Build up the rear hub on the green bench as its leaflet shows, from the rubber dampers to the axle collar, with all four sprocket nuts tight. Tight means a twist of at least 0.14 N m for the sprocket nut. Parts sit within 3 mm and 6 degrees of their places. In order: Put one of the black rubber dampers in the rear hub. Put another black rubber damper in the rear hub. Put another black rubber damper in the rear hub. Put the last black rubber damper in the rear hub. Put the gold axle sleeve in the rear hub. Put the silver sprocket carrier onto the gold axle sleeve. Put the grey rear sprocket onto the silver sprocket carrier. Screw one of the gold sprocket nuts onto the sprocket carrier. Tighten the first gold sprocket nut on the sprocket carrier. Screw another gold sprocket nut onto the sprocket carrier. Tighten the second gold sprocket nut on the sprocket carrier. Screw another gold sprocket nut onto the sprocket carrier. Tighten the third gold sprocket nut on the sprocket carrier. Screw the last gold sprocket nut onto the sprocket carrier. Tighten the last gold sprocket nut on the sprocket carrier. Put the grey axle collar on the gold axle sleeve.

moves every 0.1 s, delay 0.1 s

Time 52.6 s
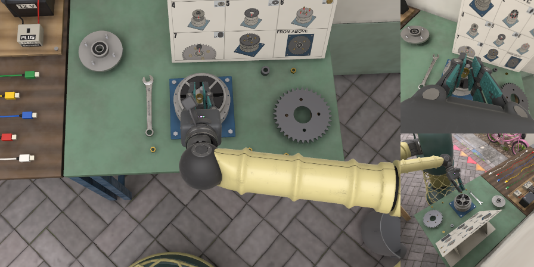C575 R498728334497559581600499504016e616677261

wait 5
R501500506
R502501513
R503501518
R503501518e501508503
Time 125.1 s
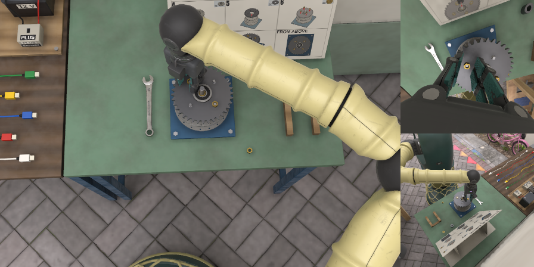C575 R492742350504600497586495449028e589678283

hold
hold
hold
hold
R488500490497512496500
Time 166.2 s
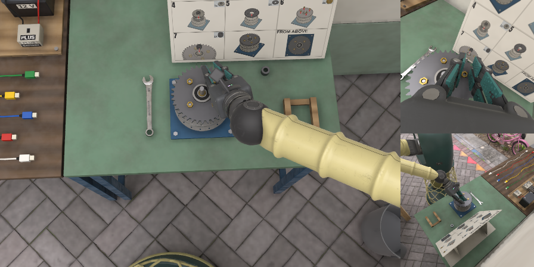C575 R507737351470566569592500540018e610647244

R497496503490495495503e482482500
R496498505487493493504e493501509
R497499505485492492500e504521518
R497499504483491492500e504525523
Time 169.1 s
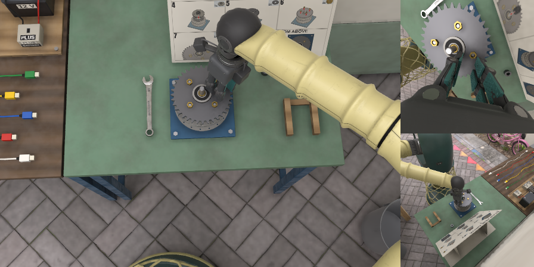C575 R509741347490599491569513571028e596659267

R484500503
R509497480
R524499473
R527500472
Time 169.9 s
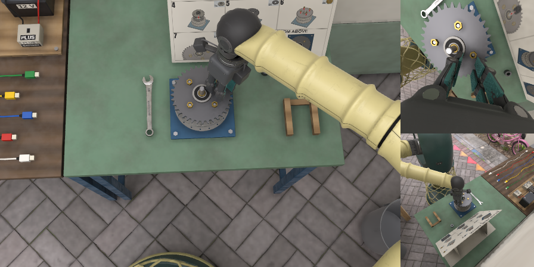C575 R509741347490599491569513571028e596659268

R484501502
R510497480
R524499473
R527500472
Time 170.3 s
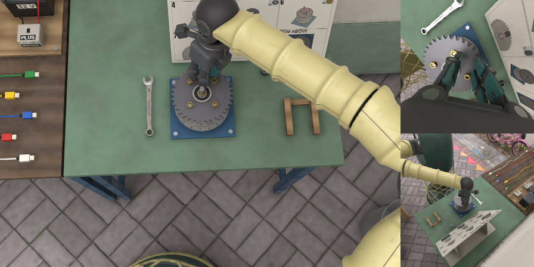C575 R505742350490599491569513571028e594659269

R521499483
R494500513
R468501541
R466503530
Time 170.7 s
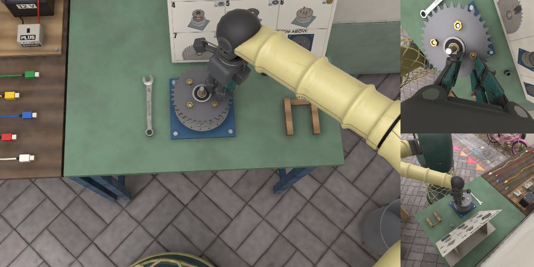C575 R509741347490599492569513571028e596660268

R484500502
R510497480
R524499473e525492478
R526500473e527493476
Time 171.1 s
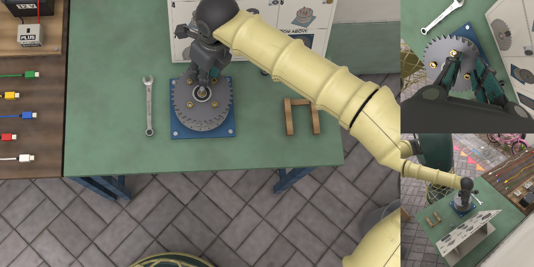C575 R503742352491599491569513571029e591660272

R523499481
R507499501500500499500
R491499521502500497500
R485500520
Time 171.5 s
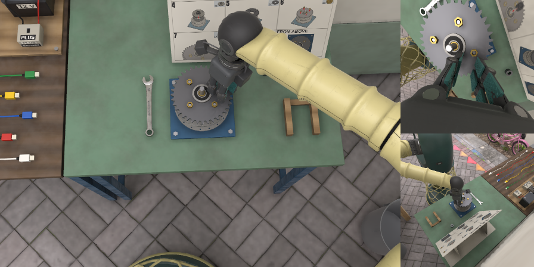C575 R512741345490599492569513571028e598658265

R490500507
hold
hold
hold
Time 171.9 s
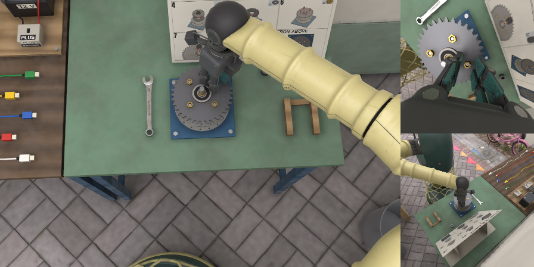C575 R508741350493599493569510571028e593658269

hold
hold
hold
hold
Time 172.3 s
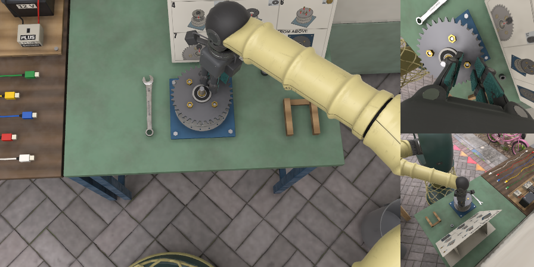C575 R508741350493599493569510571028e593658269

R489500512498500501500
R480501520497500503500
R480502512
R490500496
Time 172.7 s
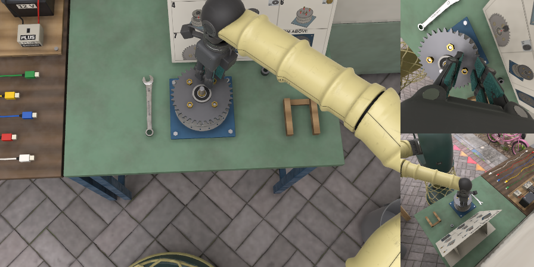C575 R503742354491599490569514571028e589661273

R508498480
R523499473
R528499471
R525499479
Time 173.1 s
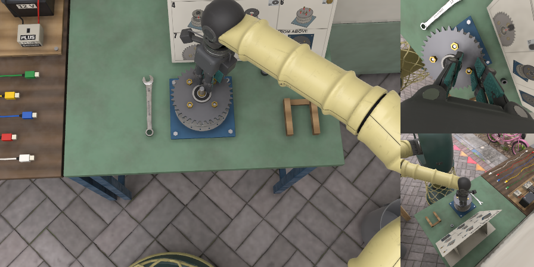C575 R507742347490599491569513571029e597659267

R508500500
R492500519
R485501513
R489500494
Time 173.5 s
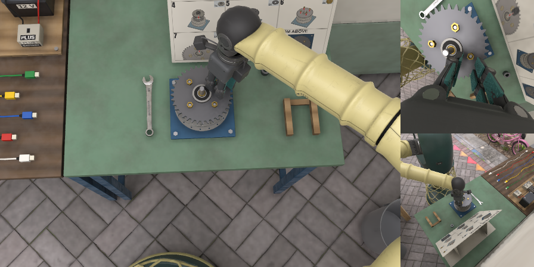C575 R510742348490599491569514571028e597660268

R503498482
R514499482
R513500490
R506499503
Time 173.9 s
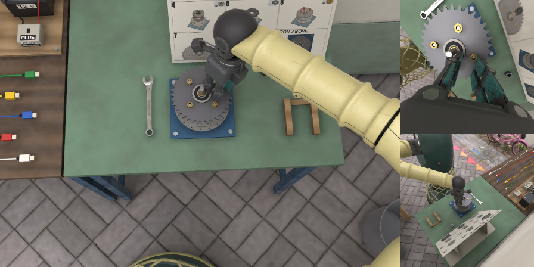C575 R511742343490599491569513571028e600659264

R495500514
R485501516
R485500506
R492500494
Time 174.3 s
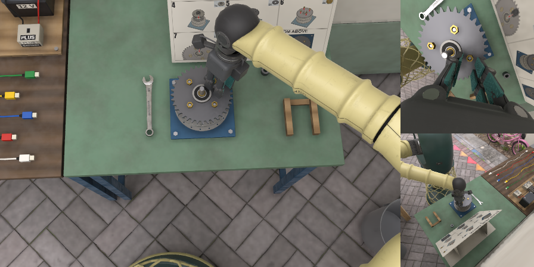C575 R509742348490599490569514571028e596660268

R505500485
R514500481
R513499490
R506499504
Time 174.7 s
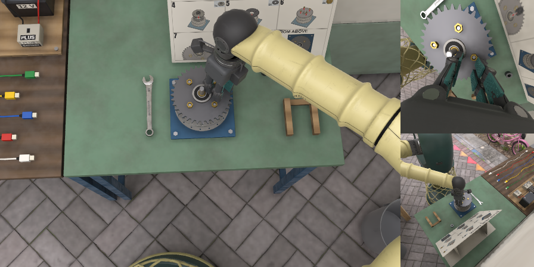C575 R511742343490599491569513571028e600659264

R495501515
R485501515
R485499505
R492499494
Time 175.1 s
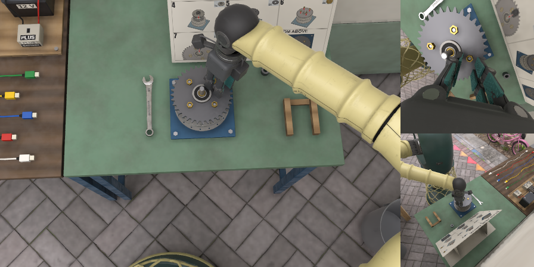C575 R509742348490599490569514571028e596660268

R505500485
R514500481
R513499490
R506499504
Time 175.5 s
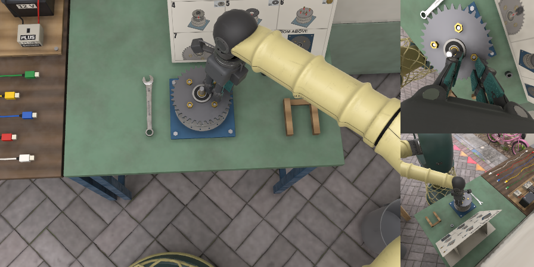C575 R511742343490599491569513571028e600659264

R495501515
R485501516
R485500505
R492499494
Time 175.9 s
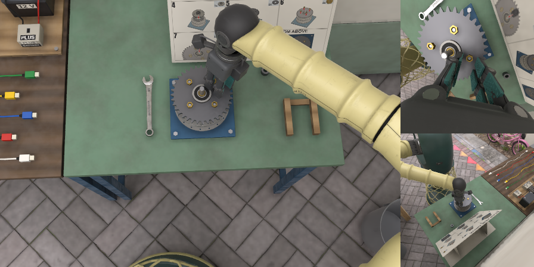C575 R509742348490599490569514571028e596660268

R505499485
R514499482
R513499489
R506499503500499500500
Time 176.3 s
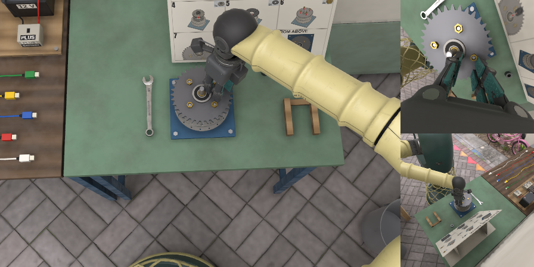C575 R511742344490599491569513571029e599659265

R495500516502494499500
R485500518503488498500
R486500512505485497500
R492500505505487497500
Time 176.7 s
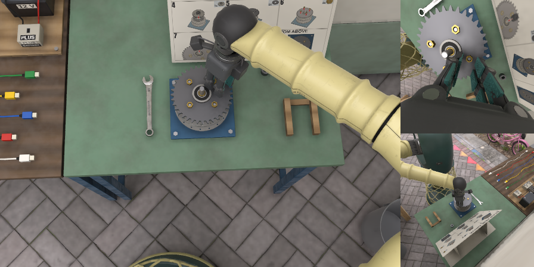C575 R509742348492599492562511578028e596660268

R498500501504492498500
R500499500502497499500
R500499500
hold
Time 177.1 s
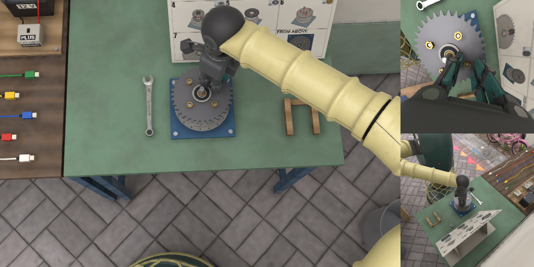C575 R507742350496600497552505585028e594659269

hold
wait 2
R500503500500503500490
R500505501500506500472
hold
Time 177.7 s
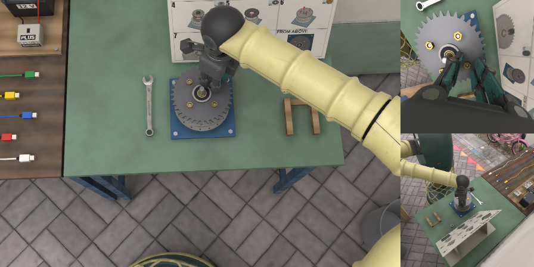C575 R507742350496600497553505584028e594660269

hold
R500502500499501500500
hold
R500502500500500500500
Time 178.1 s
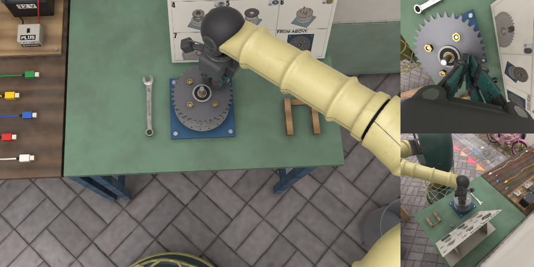C575 R507743350496600496557505582006e594659270

hold
hold
R500502500500514499500
R500502500499528499500e490485496
R500502500498532499500
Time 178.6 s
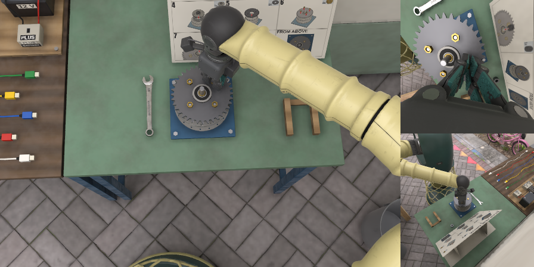C575 R507743350496600497568505573006e592656269

R500502500498529498500
R500502500499518499500
hold
R500502500500503500500
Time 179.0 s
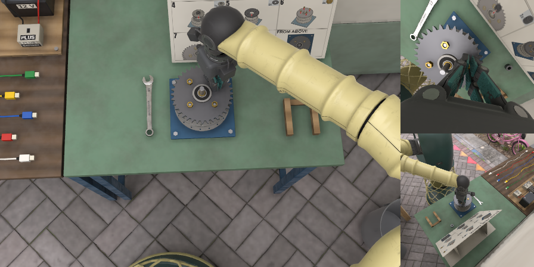C575 R507743350496600497587505548006e589653268

hold
hold
R500501500500501500513
R500500500
R500499500
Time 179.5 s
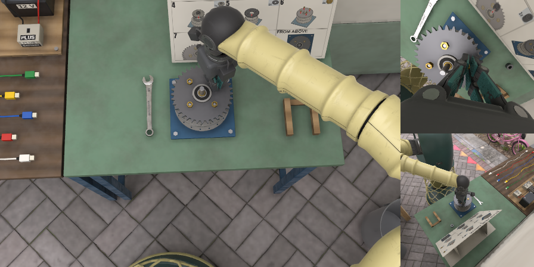C575 R507743350496600497588505547006e589653267

R500498500
hold
hold
hold
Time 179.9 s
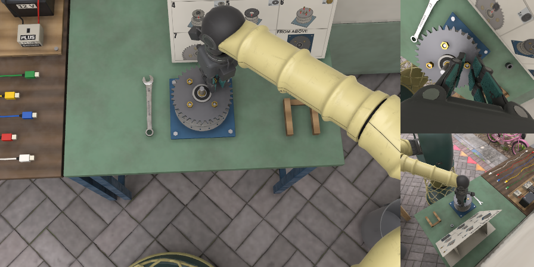C575 R507742350496600497588505546019e589652267

hold
R500493500
R501486501501501500503
R507486503505503501500
R515490506511505502510
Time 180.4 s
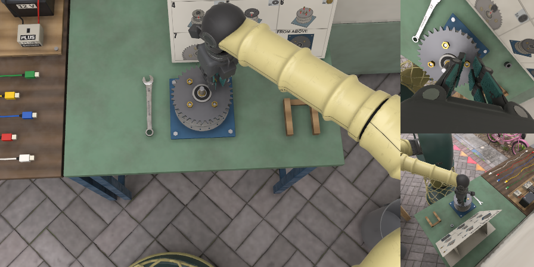C575 R508738350496600498589505545022e591650265

R527495511519509504500
R535498515525513505507
R538498516528514506500
R538498516528514506507
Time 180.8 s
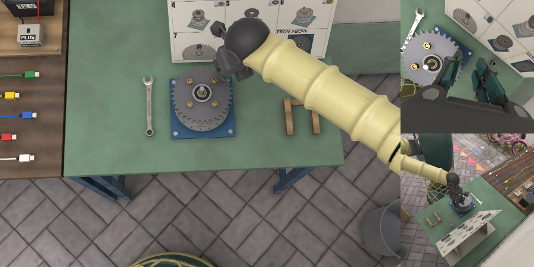C575 R519737355492597524594499534038e599647255

R534498514525512505500e511482467
R529498512522510504500e499479474
R526501510520509504504e493480482
R522509508517508504500e503497493
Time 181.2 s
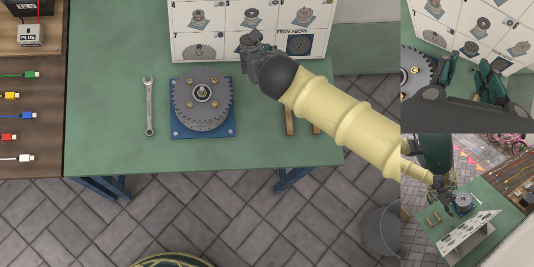C575 R534736362493580560599497515045e605640241

R519517507514507503500
R514529506510505502500
R507539504506503501500
R501537501
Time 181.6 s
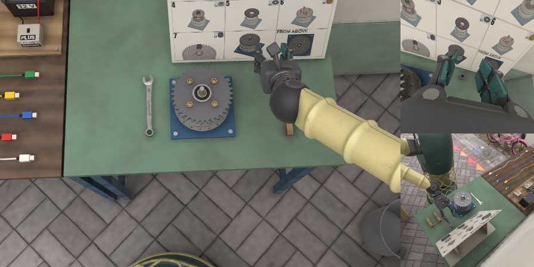C575 R542743365496566575600500505050e611646241

R498526500
R499513499
hold
hold
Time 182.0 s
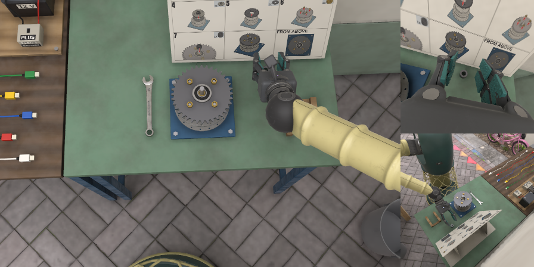C575 R543755365497564577600500504050e616656246

hold
hold
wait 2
R500506503500500500495
R500513506500500500488
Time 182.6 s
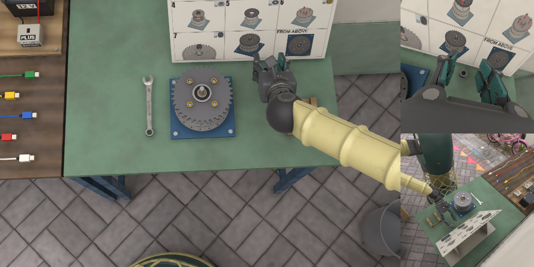C575 R543756365497564577600500504049e616657247

R500519508
R500521507
R500518504
R500514501
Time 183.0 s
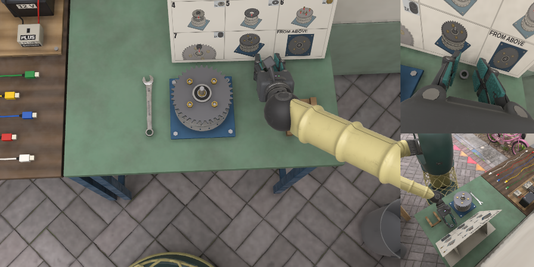C575 R543765368497564577600500504038e616664252

R499507500
R499502500
hold
R500499500500500500462
hold
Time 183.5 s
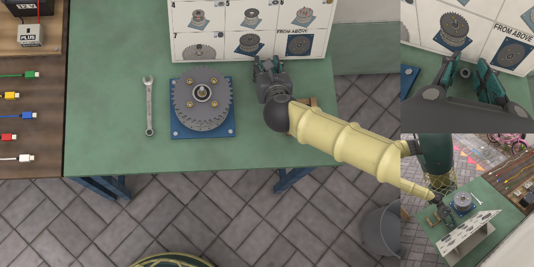C575 R543767368497564577600500504038e617665252

hold
hold
hold
hold
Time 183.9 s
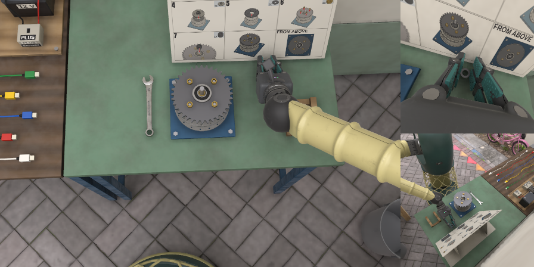C575 R543767368497564577600500504022e617665252

R499493500
R499484500
R499469499
R498457498e487463482
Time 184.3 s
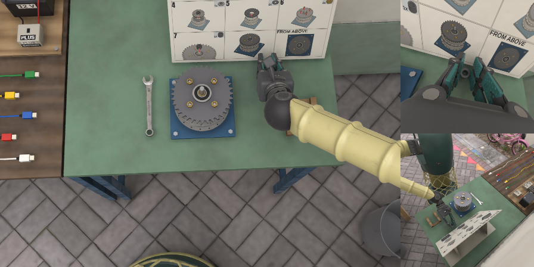C575 R543759368497564577600500504022e616660249

R492454493499500500500e483460481
R483457487e483464482
R472464480
R463472473
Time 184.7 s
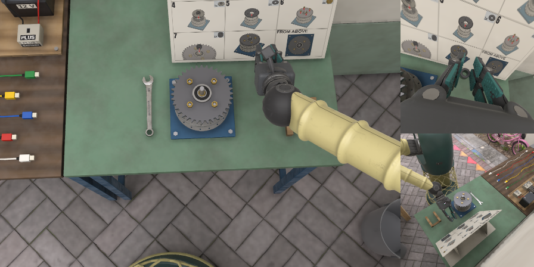C575 R538742364497564577600500504022e610647243

R458477468
R456478467
R455478466
R456478467
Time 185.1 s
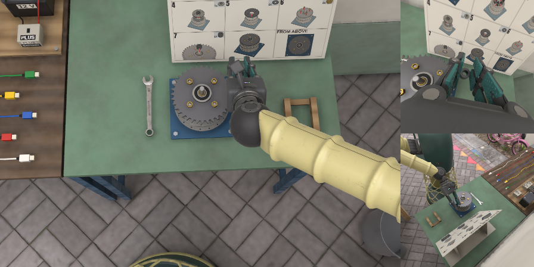C575 R519732350497564577600500504022e603636239

R458479469
R462483472
R472492479
R482501487
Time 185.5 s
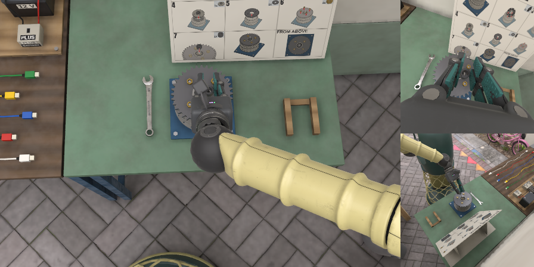C575 R501723336497564577600500503022e590625236

R491510495
R497514499500499500500
R500509500
hold
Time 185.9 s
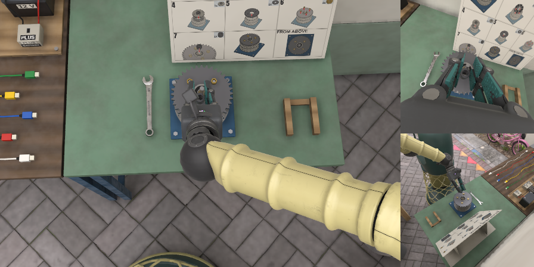C575 R498728335497564576600500504022e589626239

hold
hold
hold
R500500500
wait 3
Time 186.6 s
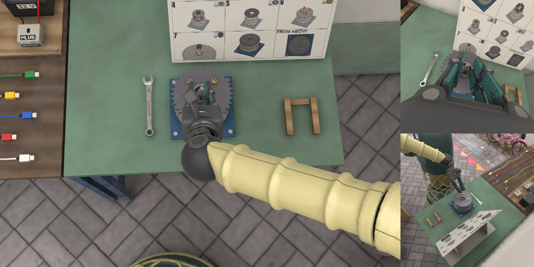C575 R499728334496564577600500504022e589627239

R501501507
R502501514e496501505
R502502518
R501502518
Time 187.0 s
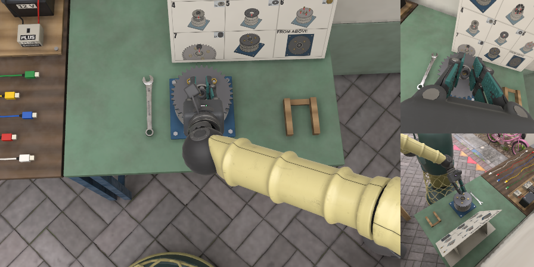C575 R499728339497564576600500504022e588627240

R501503512
R501505504
R500506500
R499506499
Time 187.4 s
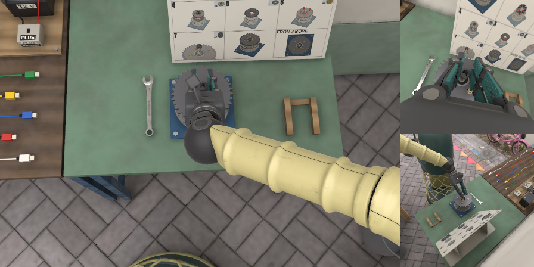C575 R500730343496564576600500504022e588629243

hold
R500501500
hold
hold
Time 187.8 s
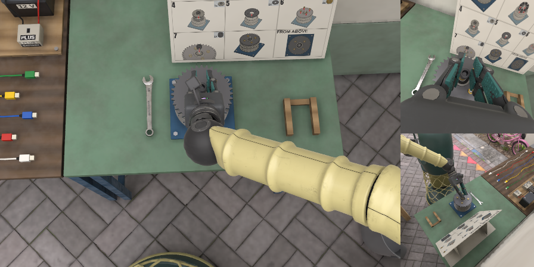C575 R500731343496564577600500505022e588630245

R500506500
R500511500
R500513500
R500512500
